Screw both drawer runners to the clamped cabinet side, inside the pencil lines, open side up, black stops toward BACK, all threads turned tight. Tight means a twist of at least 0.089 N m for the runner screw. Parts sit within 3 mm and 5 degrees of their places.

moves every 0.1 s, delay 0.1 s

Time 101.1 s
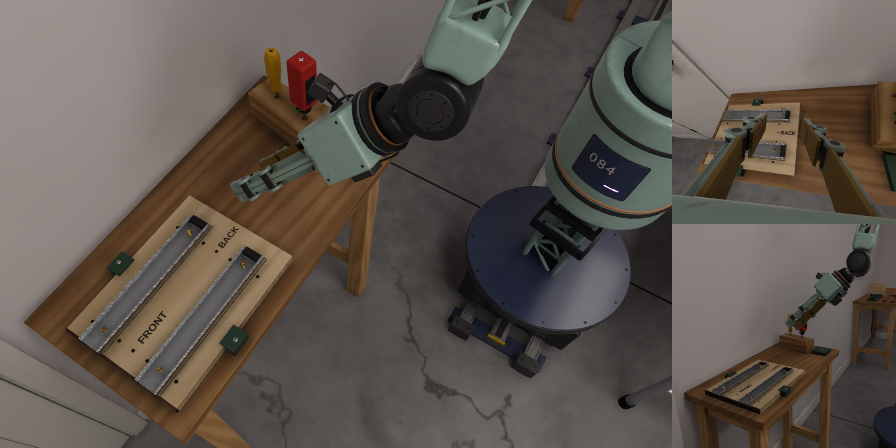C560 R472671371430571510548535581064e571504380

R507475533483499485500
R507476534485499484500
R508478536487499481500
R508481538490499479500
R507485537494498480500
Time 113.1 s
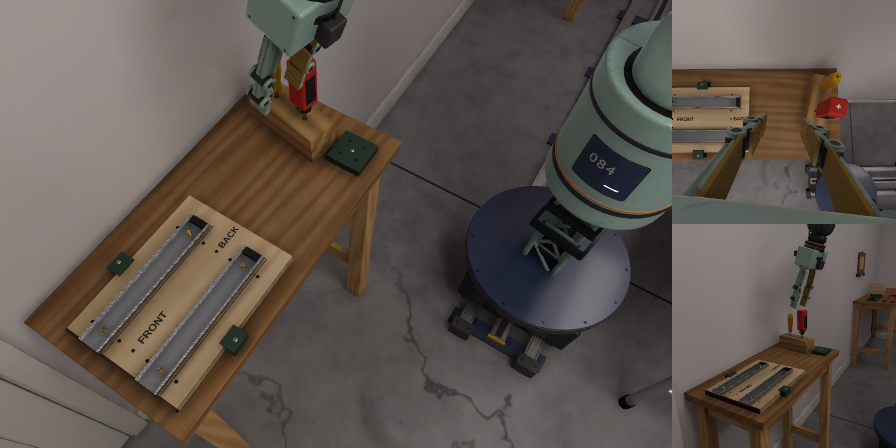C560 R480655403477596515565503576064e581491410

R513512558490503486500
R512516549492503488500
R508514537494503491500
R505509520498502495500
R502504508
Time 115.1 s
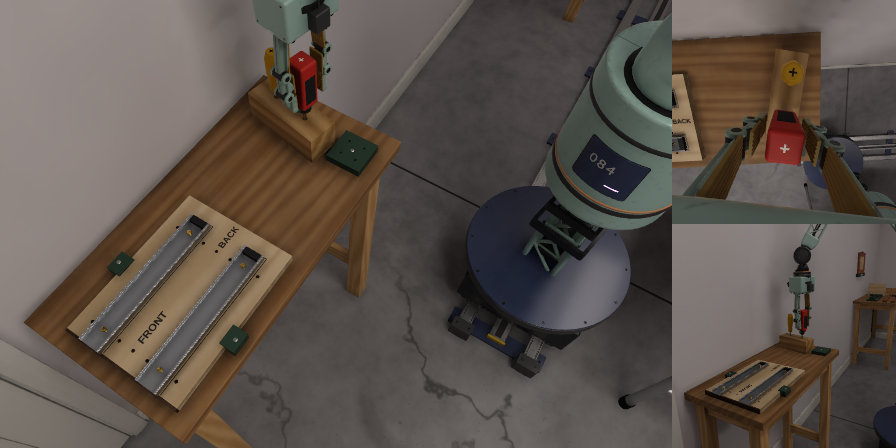C560 R486688432501600500568500573064e554508430

R500501500
hold
R500500500500500500460
R500500500500500500460
R500500500500500500460
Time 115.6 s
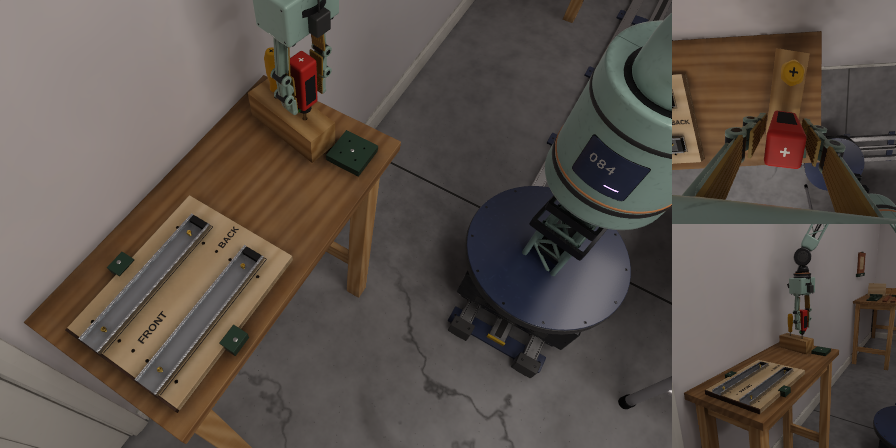C560 R486689432500600500568500573064e553509430

R500500500500500500460
R500500500500500500460
R500500500500500500490
R500500500500500500490
R500500500500500500490
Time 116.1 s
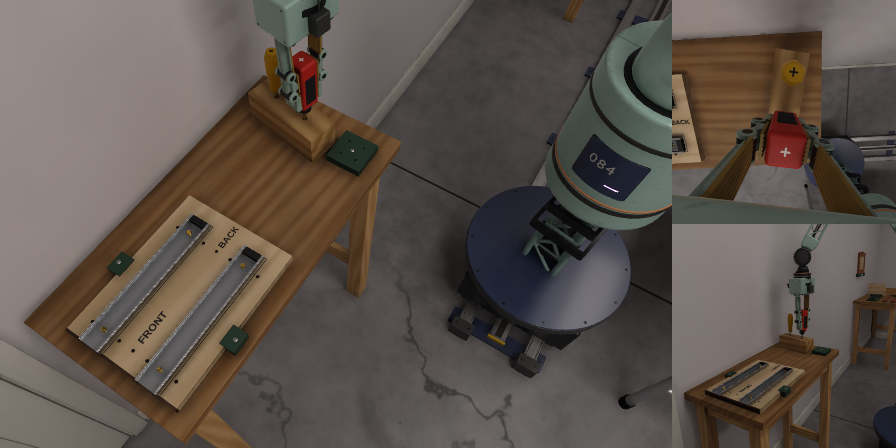C560 R486689432500600500568500573041e553509430

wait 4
R500492500
R500483500
R500472500
R500466500
R500464500
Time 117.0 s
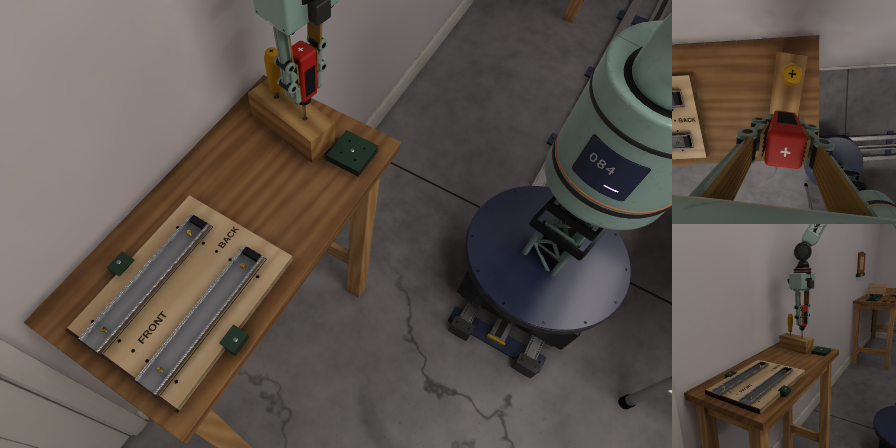C560 R486682432500600500568500573041e557505430

R498464498
R486471486
R475477472
R464486459
R459492453
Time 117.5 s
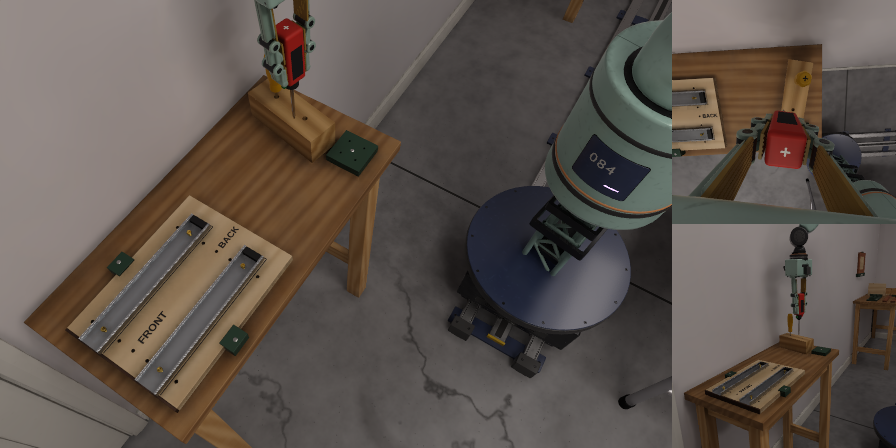C560 R479667424501600500568499573041e565500427

R456498451
R457501451
R457504451
R457506451
R457508452499500502500
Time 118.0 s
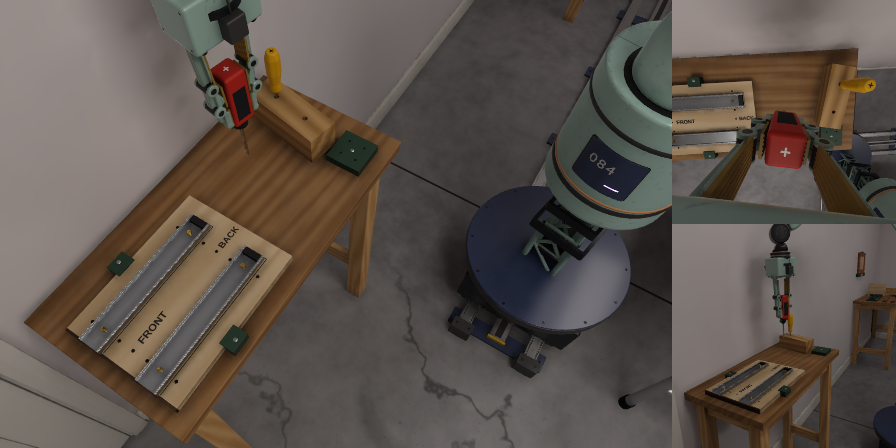C560 R458666399502600501568498573041e552511413

R457510452
R458514453
R461517457
R468519465
R476520474
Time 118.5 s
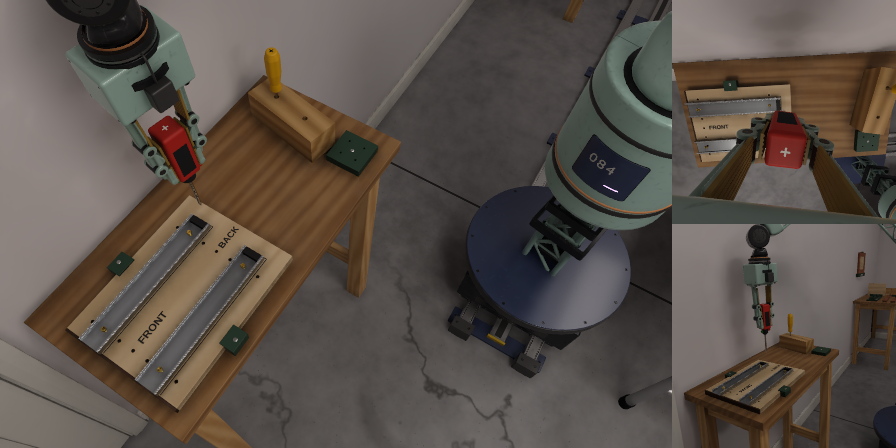C560 R437673375503600502568497573041e537529399

R487519486
R495515495
R500508501
hold
R500499501
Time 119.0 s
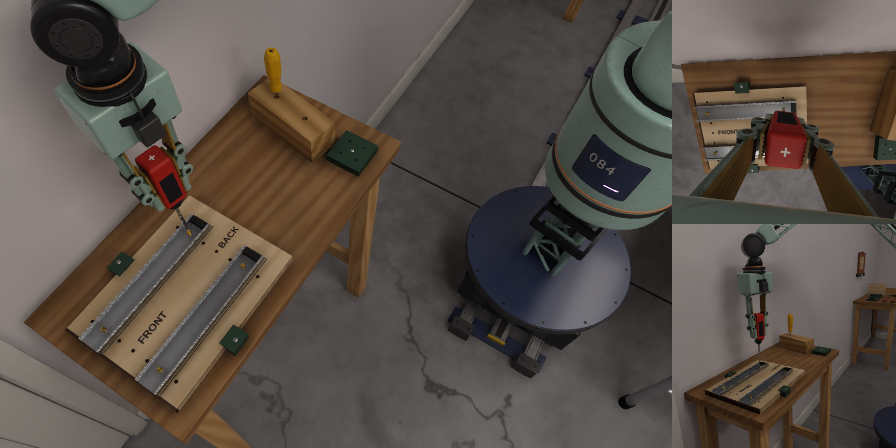C560 R433680370501600500568499573041e531537395

hold
R500500500
R501502500
R500505499
R500506499
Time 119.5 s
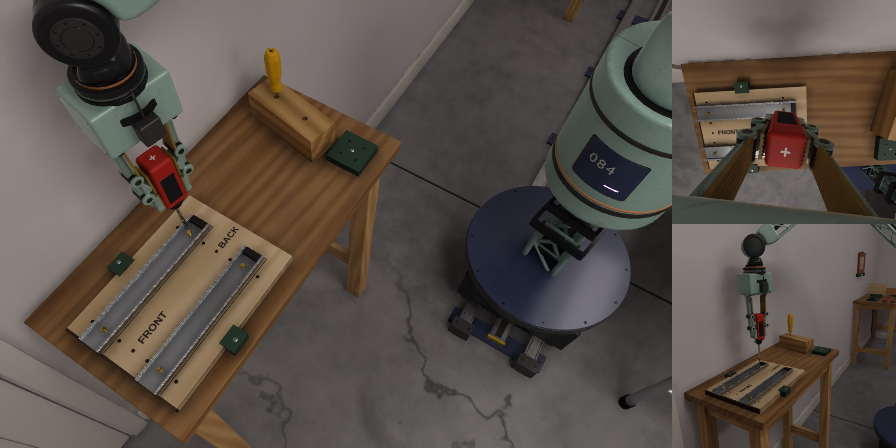C560 R433681370501600500568499573041e531537395

R500505500
R500504500
R500504500
R500504500
R500504500
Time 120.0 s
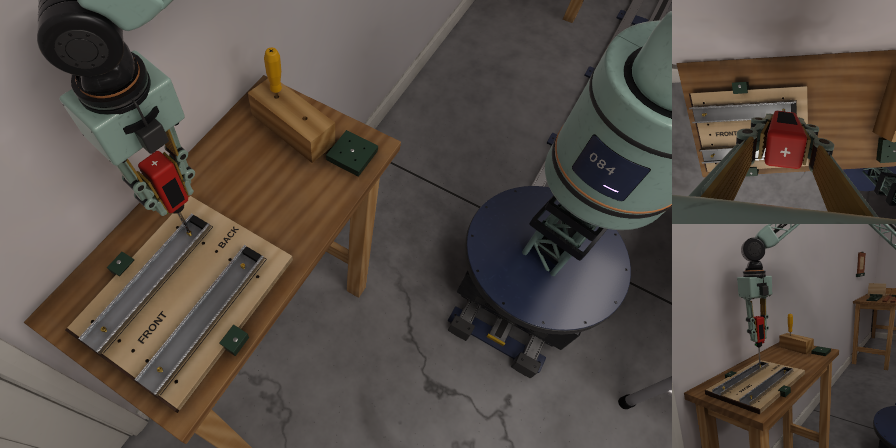C560 R433684369501600501568499573041e530538395

R500505500
R500507500
R500508500
hold
R500509500
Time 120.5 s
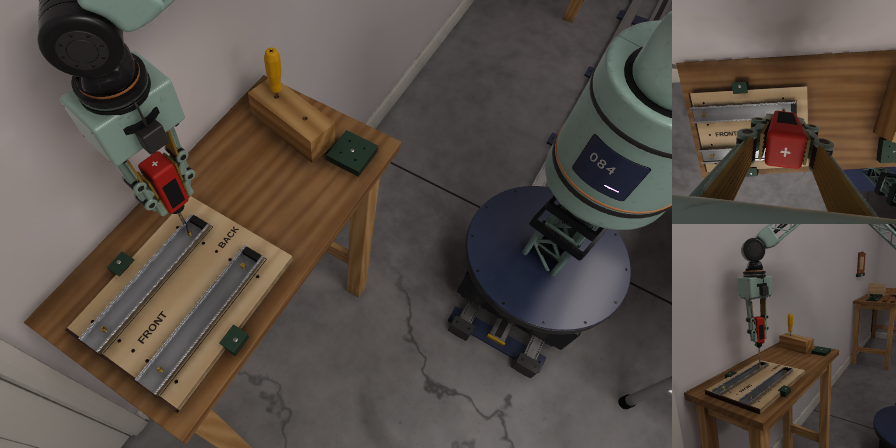C560 R433684369501600501568499573041e530539394

hold
hold
hold
R500509500
hold
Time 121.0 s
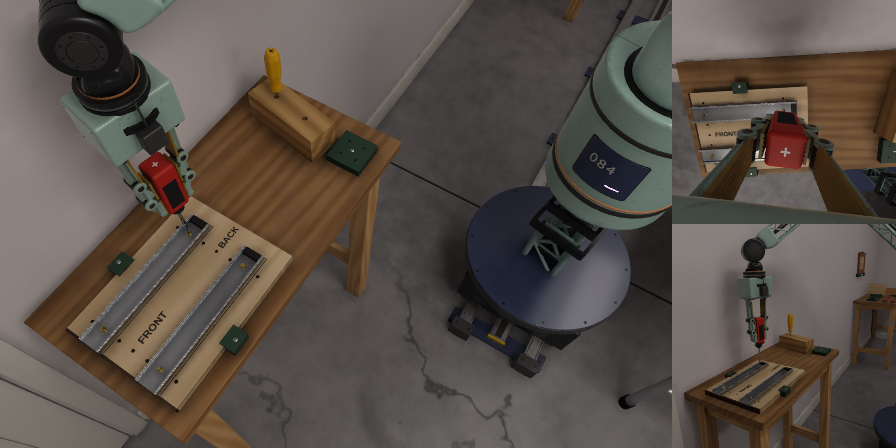C560 R433684370501600501568499573041e530539394

hold
hold
R500508500
R501508500
R500509500
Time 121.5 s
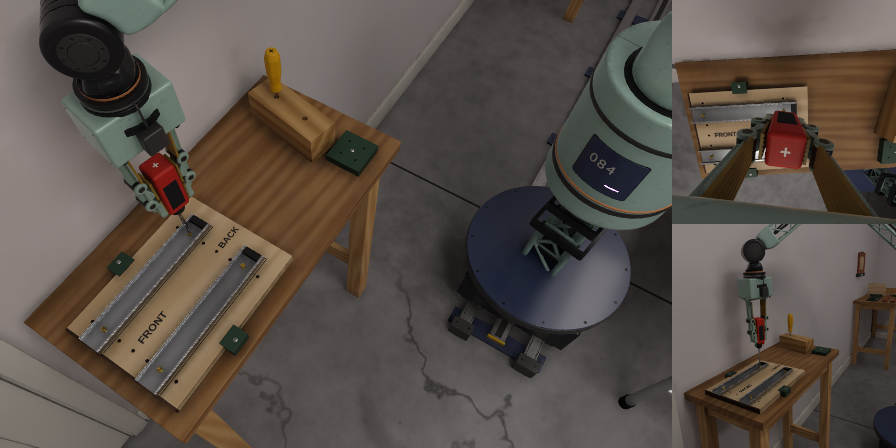C560 R433685370501600501568499573041e529539394

hold
R500508500
R501508500
R501509500
hold
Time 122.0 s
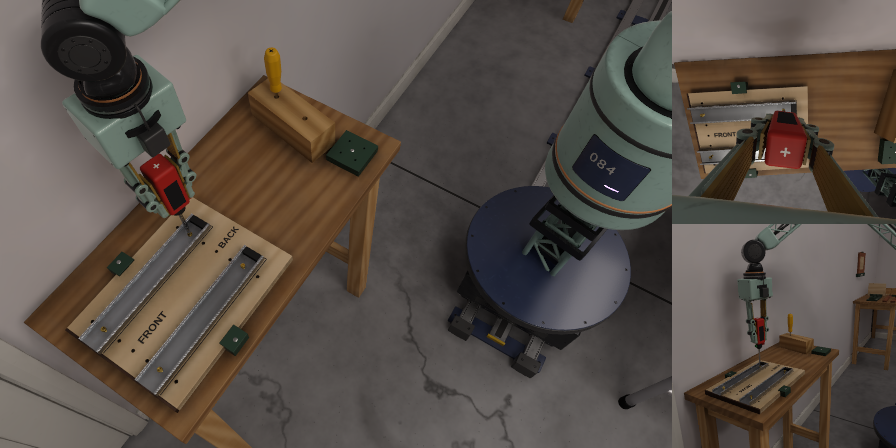C560 R433686370501600501568499573041e529540394

hold
R500509500
R500509500500502500500
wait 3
R500510500
hold
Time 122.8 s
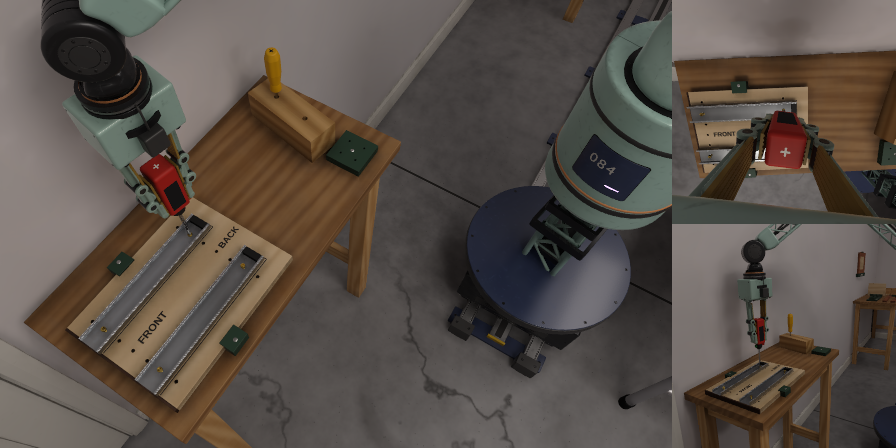C560 R433686369501600501568499574041e529540394

hold
R500505500500500500500
R500500500
R501492500500500501500
R500484498
R493472489
R484468477500500499500
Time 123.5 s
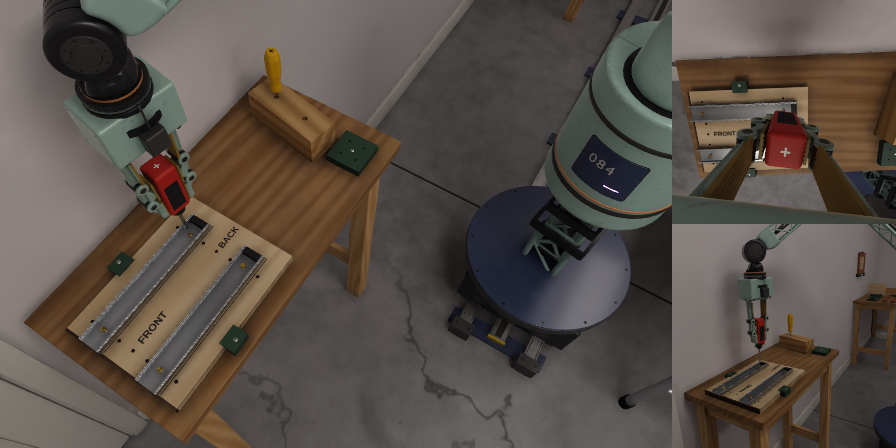C560 R433684369500600501567500574041e531538394

R476476463
R470483453
R466489448500501501500
R465495447
R468499450
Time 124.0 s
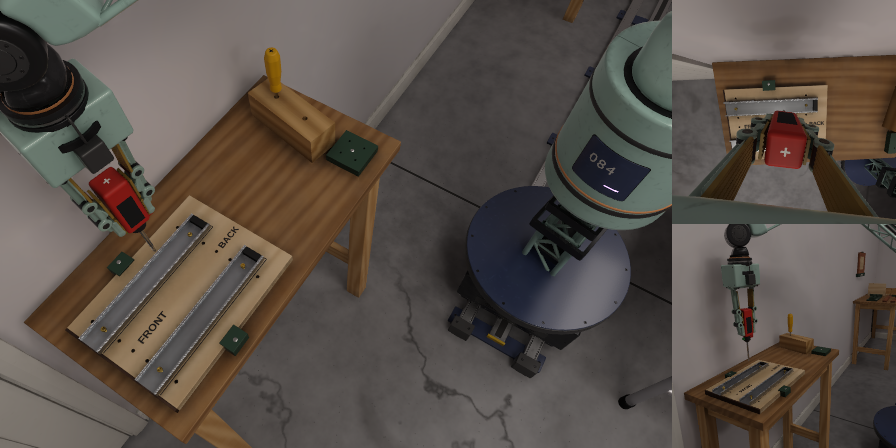C560 R421672351502600502568497574041e525550384

R471503454
R474506460499501502500
R477510466
R481514472
R485518478
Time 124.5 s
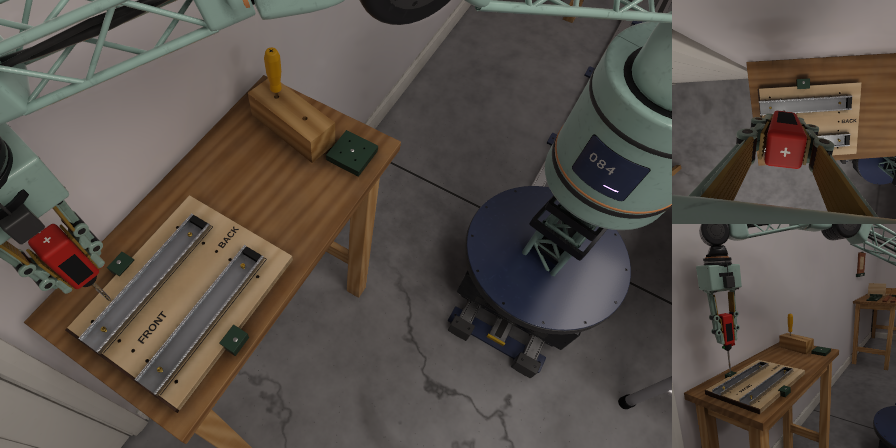C560 R407673328501600502569498573041e515579371

R490518487
R496516494499500500500
R499508499
hold
hold
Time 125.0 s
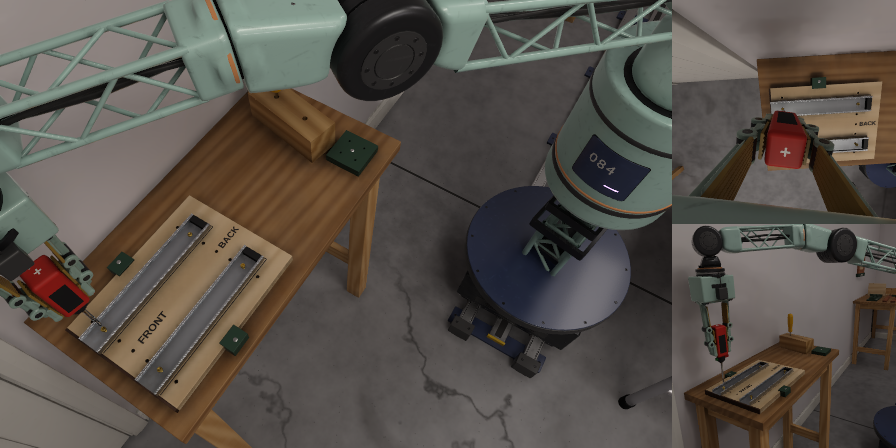C560 R403681322501600501569499573041e511598367

hold
hold
R501502499
R501505499
R500507499
